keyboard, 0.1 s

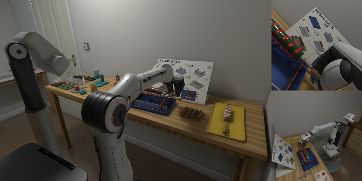R 210 421 907, 24 94 22, 39 -30 87, 7, tips 24 57 173, 31 87 180, 6 83 179, -16 60 159, -29 59 138. Base. Camera 529, -3 38 92, 100 7 0

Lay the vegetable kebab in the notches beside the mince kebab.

> x7
